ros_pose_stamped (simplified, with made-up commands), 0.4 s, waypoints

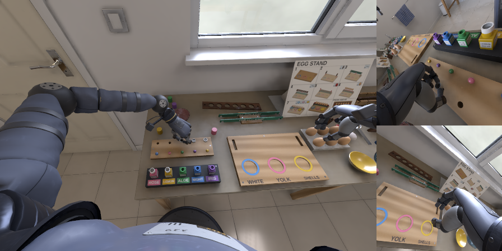R 440 -380 1034, 0 0 -100, 100 0 0, 29, tips 15 25 124, 23 69 125, 6 69 125, -10 40 66, -22 39 59. L 466 97 808, 0 0 -100, 32 95 0, 6, tips 18 -31 106, 18 -62 108, 7 -43 67, -10 -40 59, -21 -39 54. Base. Head 9 53. Camera 124 12 1397, 60 9 -79, 15 -99 0
right_pose: {position: {x: 0.4398, y: -0.3803, z: 1.0336}, orientation: {x: -0.707, y: -0.707, z: 0.000, w: 0.002}}
right_gripper: {position: 0.0292}
right_thumb: {thumb_x: 0.0148, thumb_y: 0.0248, thumb_z: 0.1243}
right_index: {index_x: 0.0233, index_y: 0.0689, index_z: 0.1250}
right_middle: {middle_x: 0.0062, middle_y: 0.0690, middle_z: 0.1250}
right_ring: {ring_x: -0.0099, ring_y: 0.0399, ring_z: 0.0660}
right_little: {little_x: -0.0216, little_y: 0.0388, little_z: 0.0593}
left_pose: {position: {x: 0.4656, y: 0.0967, z: 0.8081}, orientation: {x: -0.160, y: -0.987, z: 0.002, w: 0.000}}
left_gripper: {position: 0.0063}
left_thumb: {thumb_x: 0.0183, thumb_y: -0.0311, thumb_z: 0.1059}
left_index: {index_x: 0.0183, index_y: -0.0617, index_z: 0.1077}
left_middle: {middle_x: 0.0067, middle_y: -0.0431, middle_z: 0.0666}
left_ring: {ring_x: -0.0095, ring_y: -0.0400, ring_z: 0.0591}
left_little: {little_x: -0.0210, little_y: -0.0393, little_z: 0.0536}
base: {forward: 0.0000, left: 0.0000, turn_left: 0.000}
head: {pan: 0.155, tilt: 0.918}

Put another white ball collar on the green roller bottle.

right_pose: {position: {x: 0.4393, y: -0.3804, z: 1.0335}, orientation: {x: -0.707, y: -0.707, z: -0.001, w: 0.001}}
right_gripper: {position: 0.0291}
right_thumb: {thumb_x: 0.0146, thumb_y: 0.0248, thumb_z: 0.1243}
right_index: {index_x: 0.0234, index_y: 0.0687, index_z: 0.1249}
right_middle: {middle_x: 0.0062, middle_y: 0.0691, middle_z: 0.1249}
right_ring: {ring_x: -0.0099, ring_y: 0.0400, ring_z: 0.0656}
right_little: {little_x: -0.0215, little_y: 0.0388, little_z: 0.0593}
left_pose: {position: {x: 0.3917, y: 0.0798, z: 0.8443}, orientation: {x: -0.221, y: -0.975, z: 0.003, w: 0.001}}
left_gripper: {position: 0.0037}
left_thumb: {thumb_x: 0.0178, thumb_y: -0.0320, thumb_z: 0.1049}
left_index: {index_x: 0.0190, index_y: -0.0572, index_z: 0.1059}
left_middle: {middle_x: 0.0067, middle_y: -0.0441, middle_z: 0.0650}
left_ring: {ring_x: -0.0105, ring_y: -0.0427, ring_z: 0.0574}
left_little: {little_x: -0.0210, little_y: -0.0402, little_z: 0.0524}
base: {forward: -0.0001, left: 0.0000, turn_left: 0.000}
